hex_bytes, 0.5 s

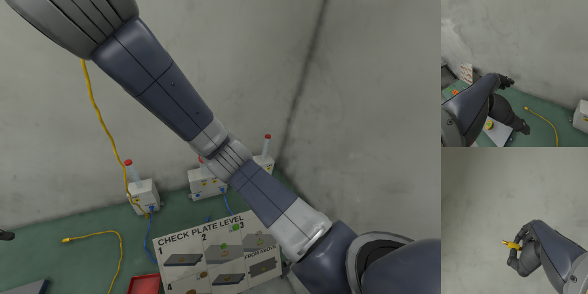R -271 -54 337, -95 -10 31, 31 0 95, 2, tips 18 34 106, 18 57 108, 6 45 62, -10 43 55, -22 42 50. L -523 351 176, -3 87 49, 90 23 -37, 96, tips 15 12 123, 21 -106 124, 4 -106 125, -13 -107 122, -28 -104 102. Base. Camera 773, 0 61 79, 100 0 0

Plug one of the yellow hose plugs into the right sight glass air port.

7FA7EB81F800800800FFF8008008008008008008008008008008008008008008007EA7ED806800800800000800800800800800800800800800800800800800800800800805800
